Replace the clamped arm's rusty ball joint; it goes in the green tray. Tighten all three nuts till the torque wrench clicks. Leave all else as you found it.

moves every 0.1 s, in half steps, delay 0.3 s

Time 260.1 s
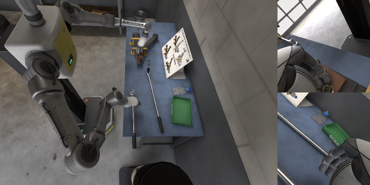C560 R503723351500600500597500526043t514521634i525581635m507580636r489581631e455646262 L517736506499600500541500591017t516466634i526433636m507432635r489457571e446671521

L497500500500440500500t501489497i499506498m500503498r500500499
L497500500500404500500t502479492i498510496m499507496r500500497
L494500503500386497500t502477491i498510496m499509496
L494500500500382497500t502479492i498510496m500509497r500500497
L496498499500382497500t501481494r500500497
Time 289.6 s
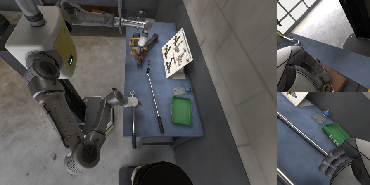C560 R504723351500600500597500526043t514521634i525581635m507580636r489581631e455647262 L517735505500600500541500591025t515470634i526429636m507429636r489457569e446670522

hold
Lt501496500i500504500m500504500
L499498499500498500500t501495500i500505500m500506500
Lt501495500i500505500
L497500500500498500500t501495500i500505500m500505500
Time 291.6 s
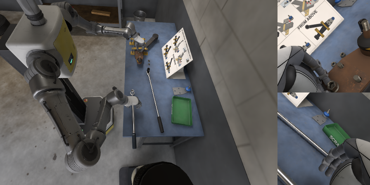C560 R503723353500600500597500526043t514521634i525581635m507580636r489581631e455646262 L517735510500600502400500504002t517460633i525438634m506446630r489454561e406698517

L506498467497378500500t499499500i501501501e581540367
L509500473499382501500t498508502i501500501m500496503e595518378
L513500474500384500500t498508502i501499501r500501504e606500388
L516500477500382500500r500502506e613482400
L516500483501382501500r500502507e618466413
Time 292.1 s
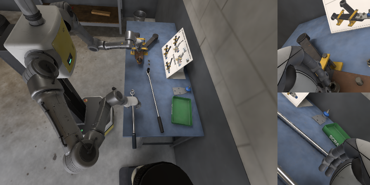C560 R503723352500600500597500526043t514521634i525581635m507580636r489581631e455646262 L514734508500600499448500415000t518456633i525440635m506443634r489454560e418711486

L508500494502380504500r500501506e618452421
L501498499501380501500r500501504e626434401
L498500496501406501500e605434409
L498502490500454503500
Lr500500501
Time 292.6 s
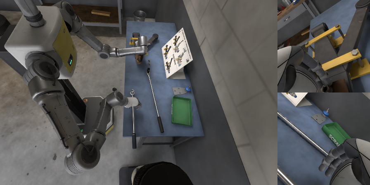C560 R504723351500600500597500526043t514521634i525581635m507580636r489581631e455647262 L517734506501600500548499412011t516465635i526438636m507437636r489456569e446703463

hold
hold
Lt500499500i500501500m500502499
L497500497500502500500t500499500i500499500m500499500r500500499
L497500497500512500500t500501500
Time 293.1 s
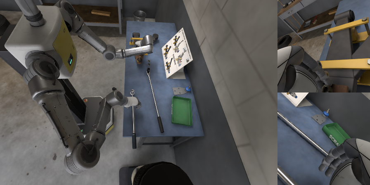C560 R503723351500600500597500526043t514521634i525581635m507580636r489581631e455646262 L517734505500600500565500424011t516464635i526438636m507436637r489456570e452698457

L497502497500526500500i500499500m500499500
L496502499500560500500t500502500i500499500m500499500
L496500502499594501500i500499500m500499500e417554527
L496500502499614501500t499505500i499495500m500494500
L496502502499620499500i499492499m500492499r500500501e393552558
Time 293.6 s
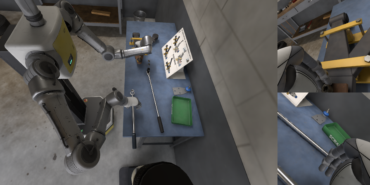C560 R503723351500600500597500526043t514521634i525581635m507580636r489581631e455646262 L517734505500600501548500412014t516465635i526435636m507434637r489456569e447702457

L497500503500620497500r500500502e388538601
L496500502499620499500t500501500i500497499m500494500e392520629
L496502502497620500500i500501500m500499500
L496500499496620499500i500505500m500502500e419486621
L497500494497622497500i501509499m500503500
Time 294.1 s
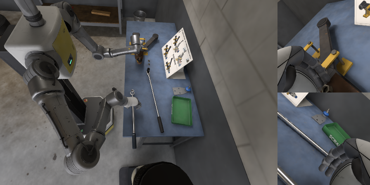C560 R503723351500600500597500526043t514521634i525581635m507580636r489581631e455646262 L517734506499600501450501413028t515470635i525424636m507427635r489456571e421713477

L500498489496622499500i501513498
L502498483494622500500t500499500i503517497
L502498474493626499500t500496499i506511498m500502499
L499498466492628500500t501492498i507510498m501503499r500500498
L496500458490628502500t501490497i507503499m501504498r500500497e549410582
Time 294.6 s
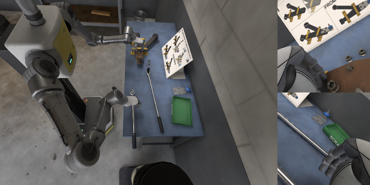C560 R503723353500600500597500526043t514521634i525581635m507580636r489581631e456646263 L516735510498600503400499497029t515470635i518419637m506429635r489456571e407703510

L498494487494622500500t500500499i502500501m500499501r500500501e577418553
L500496497494620500500r500500502e598432524
L503496503494620500500
L501498501496620502500t500500501
L500496500499618501500
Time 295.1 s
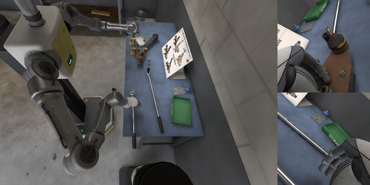C560 R503723351500600500597500526043t514521634i525581635m507580636r489581631e455646262 L517735505500600502450498587022t515469634i526429636m507431635r489456571e420682528

L499496499500610503500i499501500
L497496500500572503500
L497498500501530501500
L496498502501506501500
Lt500501500
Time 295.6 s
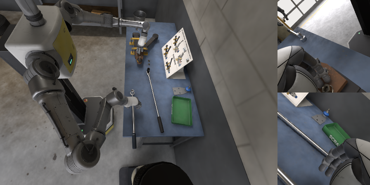C560 R504723351500600500597500526043t514521634i525581635m507580636r489581631e455646262 L517735505500600499539501592023t515469635i525430636m507430636r489456571e445671522

hold
Lt500497500i500503500m500502500
Lt501494500i501506500m500506500
L499498499500498500500e506494500
Li500505500m500506500
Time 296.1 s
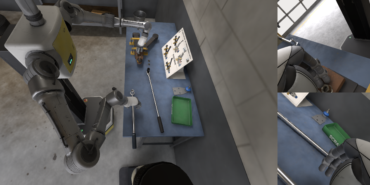C560 R503723351500600500597500526043t514521634i525581635m507580636r489581631e455646262 L517735506500600500541500591023t515469635i525430636m506430636r489456571e446671522

L496500499500496500500t501487496i499505498m500504498r500500499
L496500499500488500500t502477492i498510496m500508495r500500497
L497500500500474500500t503476491i498510496m500508495
L497500497500440500500t502482494i499507498m500506497r500500497
L496498499500406500500t501484495i499506498r500500497
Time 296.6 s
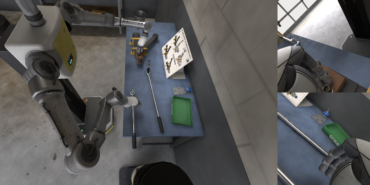C560 R503723351500600500597500526043t514521634i525581635m507580636r489581631e455646262 L517735506500600500537500593013t516466635i526437635m507436635r489456570e445671523

L496498499499386499500t501485495i498507497r500500497
L496498502500382497500t501485495r500500497
L496498499500380497500t501486495r500499497
L496498499500380497500t501485495m499507497r500499497e403556489
L496500496498382496500t501483494i498508497r500499497
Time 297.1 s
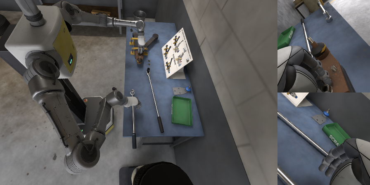C560 R503723351500600500597500526043t514521634i525581635m507580636r489581631e455646262 L517735506499600501461498592010t516462634i526437635m507436635r489456566e424678530

L496500493498382496500t502480493r500499497e440590430
L493500487497380497500t502479493m500502499e466602399
L492500479497378497500t502479493i498512497m500501500r500499498e495602374
L492500471497378500500t502480493r500499499
L496500463496378499500t502481494
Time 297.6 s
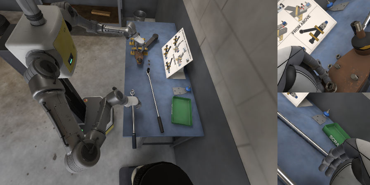C560 R504723353500600500597500526043t514521634i525581635m507580636r489581631e455646263 L517734509500600501401500514010t516465634i526435635m506443632r489455561e406695520

L506498459496378499500t501487495
L510500469500378500500t500495498i500503499
L511502474500382500500t498506503i500502500m501497502r500499499e600508385
L515502476499382499500t498506503i500501500m501496502r500500501e607490398
L518502478499382499500t498507503e616474409
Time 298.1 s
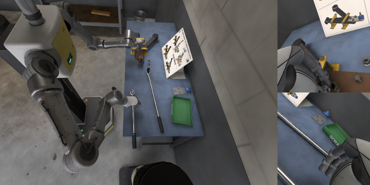C560 R503723351500600500597500526043t514521634i525581635m507580636r489581631e455646262 L514734508499600501439500420000t519450630i525440635m506443632r489454560e416711488

L522504480500384497500m500499501r500501503e618458419
L525502488500384497500r500501503e623442410
L528502493501390499500t498507502i501500500r500502504e629426399
L528504493501428499500t498507502i501498500m500499500r500502504e594440424
Lt498511504i501497501m500498501r500501506
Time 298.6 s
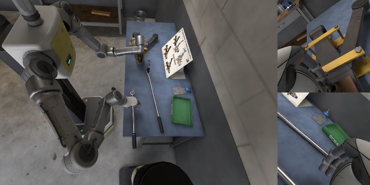C560 R502722351500600500597499526043t514521634i525581635m507580636r489581631e455646263 L513734506500600499538499407000t518452632i525440635m507439634r489454562e441705465

Lt497516505r500501506
L522506512t496519506
Lt497519504i499503498m500498500
Lt498512501i499501498m500495500r500500501
L499496499500504500500t499505499i499496498m500492500
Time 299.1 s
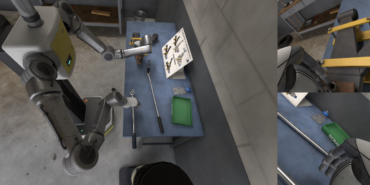C560 R503723351500600500597500526043t514521634i525581635m507580636r489581631e456647263 L516733504501600500565499424012t516463635i527432637m507438635r489457570e453698456

L496496496500512500500t500499498i499494499m500493499e489508509
L496498499500526500500i499494500m500494500
L496500502500560500500m500499500
L496500504500596500500t500499500i500497501
L494502503500614500500i501500500m500502500e398558538
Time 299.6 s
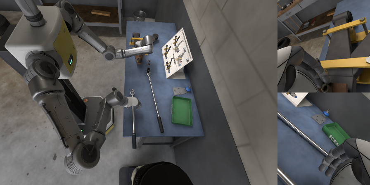C560 R503723351500600500597500526043t514521634i525581635m507580636r489581631e455647262 L517734505500600500558500419025t515470634i525430634m507428635r489457571e451700457

L494500503499618499500i501501501
L496498504499618499500i501502500e391536598
L497500503499620499500m501499501e395520629
L496502502499620499500
L499500499496620499500i500506499e420488620
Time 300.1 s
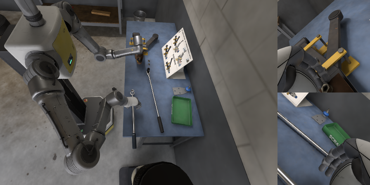C560 R503723351500600500597500526043t514521634i525581635m507580636r489581631e455646262 L517734505499600501469500405025t515469634i526427636m506430635r489457571e427712469

L500500494496620499500i500510499
L500498489496622499500i501514498m499500500
L501498482493622499500i503517497
L502498474493624499500t500497499i506510498m500501499
L500500467492626500500t501492498i507510498m501503499r500500498
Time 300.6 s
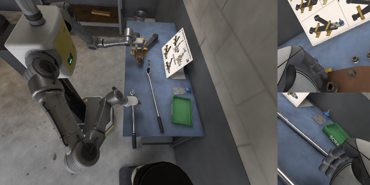C560 R503723352500600500597500526043t514521634i525581635m507580636r489581631e456646263 L516734509499600503403499477029t515469634i520417637m507430635r489457571e408707502

L497500459490628502500t501488497i508504499m501505498r500500497e552408585
L500492489494624500500t501486497r500500497e578416557
L503494497494620500500t500498500i501501501m500496501r500500502e600430525
L503494503494620500500
L504494501496618502500t499504501
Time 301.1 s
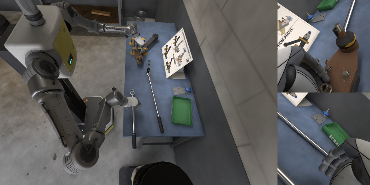C560 R503723350500600500597500525043t514521634i525581635m507580636r489581631e455646262 L516735505500600503433498574021t515470634i525430634m507435633r489456569e415686527

L503494500497618503500t499503500
L501494499500612503500
L499494499500572503500
L497496500501530501500
L496498502
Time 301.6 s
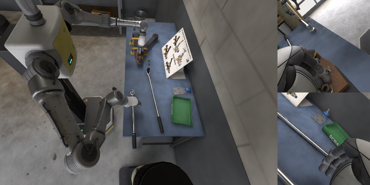C560 R504723351500600500597500526043t514521634i525581635m507580636r489581631e455646262 L517735505501600499530500596024t515470634i526430636m507429635r489456571e443673523

hold
Lt500499500
hold
Lt501496500i500504500m500503500
L497498500500498500500t501495500i500506500m500504500
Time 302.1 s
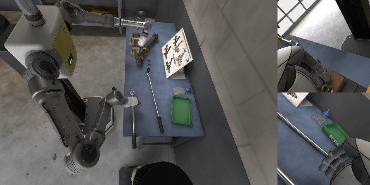C560 R503723351500600500597500526043t514521634i525581635m507580636r489581631e455646262 L517734506500600500542500591024t515470634i526430636m507429635r489456571e446671521

L497498500500496500500i500506500m500505500
L497498500500496500500t500501500i500505500m500505500
L497500500500492500500i500502499m500505500e500496503
L497500500500484500500t501488496i498507497m500504498r500500499
L497500500500458500500t503475492i497512496m499508496r500500497
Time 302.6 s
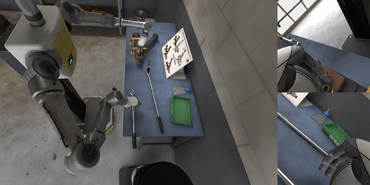C560 R503723351500600500597500526043t514521634i525581635m507580636r489581631e455646262 L517734506500600500540500592016t516467635i526435636m507434635r489456571e446671522

L497498500500422500500t503469488i497515494m499510494
L494498500500394500500t503471488i497516494r500500497
L494498500499384499500t502476490m500507496r500500497
L494498500500382497500t501478492m500506498r500500497
L494498497500382497500t501479493i498515495r500500497
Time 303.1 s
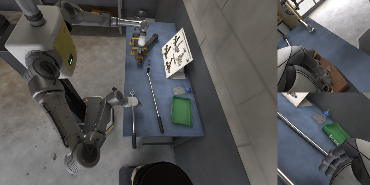C560 R503723352500600500597500526043t514521634i525581635m507580636r489581631e455646262 L517734506499600501491499600008t517462633i526436635m506439633r489456568e433675528

L496498496500382497500t501480493i498513495m500505498r500499497e412566474
L494500495497380497500t502480493i498512496m500504498r500499497
L491502489497380497500t501497500i498502499m501496503r500501506e454598412
L490502482499380499500t501496500i498504499r500501506e481602386
L489502473497378500500t501495500i498504499r500501506
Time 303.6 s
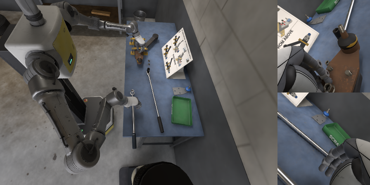C560 R504723352500600500597500526043t514521634i525581635m507580636r489581631e455646262 L518734508499600501410499543010t516465634i527434636m506443631r489456564e409689526

L492502468497378500500r500500503
L497502462496380499500i499502500r500500502
L506502456496380499500
L509502467497388500500t499503501i500499501
L507502484499432501500i501503499
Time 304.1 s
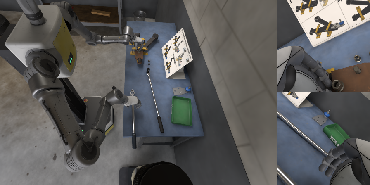C560 R503722353500600500597500526043t514521634i525581635m507580636r489581631e455646262 L515734510500600501417501445002t517457634i525439635m507438635r489457571e410709498

L500502497500474503500t501497499
L497502500i500505498
Lt501496498i499505498m500503499
hold
Lt501495498
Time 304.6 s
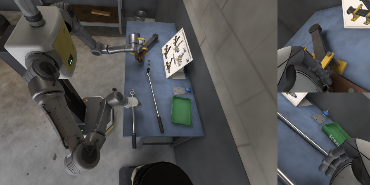C560 R503723351500600500597500526043t514521634i525581635m507580636r489581631e455646262 L517734505500600500455500411011t516464635i526436636m507436636r489457571e421712481

L499498499500504500500t502486496i498508498m500506498r500500499
L497500500500512500500t503474491i497513496m499512495r500500497
L497500500500494500500t505463483i496519492m499517491
L497500500500444500500t503470488i497515494m499513494r500500497
L500500500500402500500t503474490i497514495m499510495r500500497
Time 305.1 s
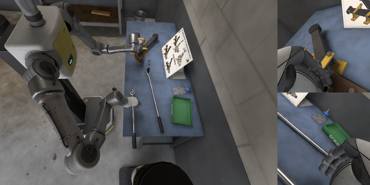C560 R503723351500600500597500526043t514521634i525581635m507580636r489581631e455646262 L517734505500600500452500412010t516463634i526436636m507437635r489457570e421712482

L501500499500384500500t503471488i497515494m499512494r500500497e607466427
L500500500500382500500t504467485i497517493m499513493r500500497
L499498504500380500500t504465483i496519492m499514492r500499497e622434417
L499498501500402503500t504465483r500499497e611430412
L499500499502446504500t504464483i496516493m500513493r500499497
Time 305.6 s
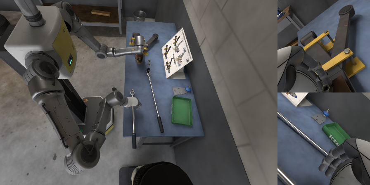C560 R504723351500600500597500526043t514521634i525581635m507580636r489581631e455647262 L517734505501600500526499403008t516462635i527437636m507439635r489457566e439706467

L496502499t503467485i496517493
Lt503468485i496518492m501515492r500499498
Lt503468485
Lt503468485r500498499
Lt501481493i497510496m500508496r500499500
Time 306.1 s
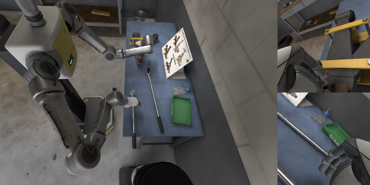C560 R503723351500600500597500526043t514521634i525581635m507580636r489581631e455647262 L517734505500600500565500424005t517460634i527438635m505439635r489455562e453698456

L496500502500502500500t500498500i499501500m500501500r500501501
L494500503500506500500t500501500i500499500m500499500
L494500503499514499500
L496500502497536500500t500500499i500499500m500498500e471522514
L496500502499566501500i500498500
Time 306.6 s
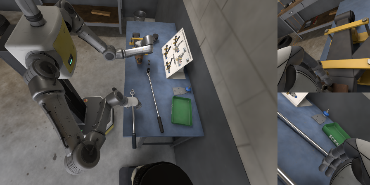C560 R503723351500600500597500526043t514521634i525581635m507580636r489581631e455646262 L517734505500600501564501423008t516462634i527437636m505438635r489455561e452698456

L496502502500588500500t500503499i500495500m500495500
L496500502500598500500t499507500i500492500m501491500r500501504
L496500502499600499500t499508500i499492500m502491500r500501506e412544541
L497500503499600499500t499505501i498494500r500501506e413536563
L497500506500600497500t500501501i499499500m502496501r500500505e408524606
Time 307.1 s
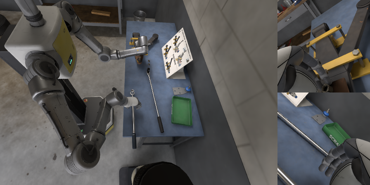C560 R503723351500600500597500526043t514521634i525581635m507580636r489581631e455646262 L517734505499600500511500401017t516465633i527432635m505433635r489456562e437708460

L497500503499600499500m500501500r500500504e412510617
L496500502499600499500t500499500i500503500m500502500
L497500497496602499500i500505499
L500500494496602499500i500509499
L501498490496602499500i501512498e457462610
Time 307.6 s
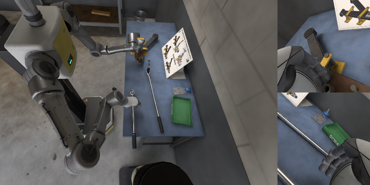C560 R503723352500600500597500526043t514521634i525581635m507580636r489581631e455646262 L516734507499600502431500427028t515470635i525422636m507428635r489457571e416713484

L501498484496584499500i502515497e470460596
L501498479494550497500i505510498
hold
L499498469i506509499
Li506508499
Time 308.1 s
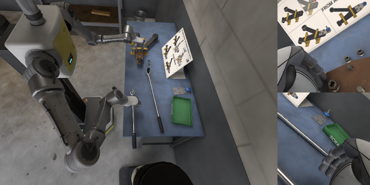C560 R503723353500600500597500526043t514521634i525581635m507580636r489581631e455646263 L516734510499600502401499488028t515469634i519419637m506429635r489457571e407705506

Lt500498500i506511499m500503500
L502500469t500498500i507515498m500504500
L502500469494508497500t500498500
L502500469494506497500t500497500i507517498m501505500
L500500467494502497500i507517498m501505500
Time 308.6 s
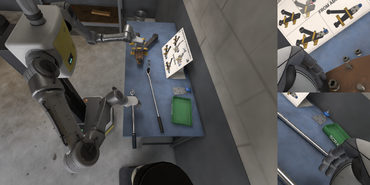C560 R503723352500600500597500526043t514521634i525581635m507580636r489581631e455646262 L516734510499600502401499488027t516468634i519419637m506430635r489457571e407705506

L500500467494494497500t501496500i506518498m501505500
L500502467496476499500t501496500i506514498
L500502467496446499500t501496500i506515498
L501502470496420499500t501497500i505516498
L501500473496410499500
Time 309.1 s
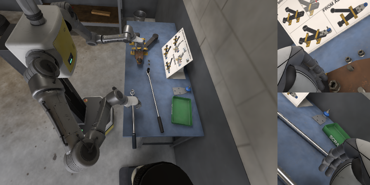C560 R503723352500600500597500526043t514521634i525581635m507580636r489581631e455646262 L516734509500600502403500475020t516465634i520421638m507436636r489457571e407707502

L502500480497408500500t500498499i502513497m500502499
L502502486499406501500t501491497i500516495m499504498r500500498e573496434
L501502490499404501500t501485495i499518495m499507497r500500497e578484452
L501500496499404501500t502483494i498517495m499507497r500500497e586478449
L501498496499402501500t502477491i498518495m500510495r500500497
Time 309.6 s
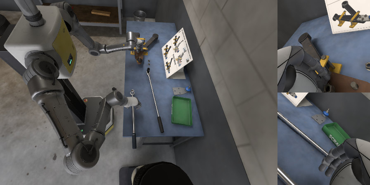C560 R503723351500600500597500526043t514521634i525581635m507580636r489581631e455647262 L516734506501600500450500414016t516464634i526425637m507438635r489457571e420713479

L503498497500402503500t502477491i498513496m500508496r500500497
L503498500501402501500t502478491r500500497
L503498503501400501500t502480492i499508497r500499497e604438433
L501498501501418501500t501481493r500499497e593438431
L500498500501456501500t501482493i499506498m500506497r500499497
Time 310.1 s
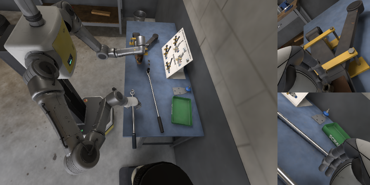C560 R503723351500600500597500526043t514521634i525581635m507580636r489581631e455647262 L516734505501600499533499405008t517461633i526434635m507441634r489457566e441705465

L500500503501486501500t501483494r500499497
Lt501484494
Lt501484495r500499499
Lt501485495r500498499
L500498503t501485495i498507498
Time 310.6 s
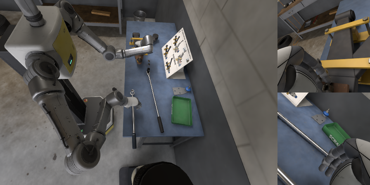C560 R503723351500600500597500526043t514521634i525581635m507580636r489581631e455647262 L517734505500600500565500424008t517461633i527433635m507440634r489455561e453698456

L500496503t501485494
L499494504t501485495m499506497
L499492504t501485495i498507498e508494494
L499490504t501485495e510492493
L500486503t501484494m500506497e511490491
L497478503t501488496m500506498e512488490
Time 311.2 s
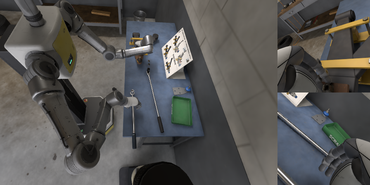C560 R503723351500600500597500526043t514521634i525581635m507580636r489581631e455647262 L517734505500600500565500424009t517461633i526433635m506440634r489453560e453698455

L503470500500504500500t500491497i499505499m500504498e515488490
L517462497500512500500t500491497
L538466492500526500500t500491497e516486512
L562482487500542500500t500491497e515486525
R497498503 L582498483500554500500t500491497i499506498m500505498e518486522
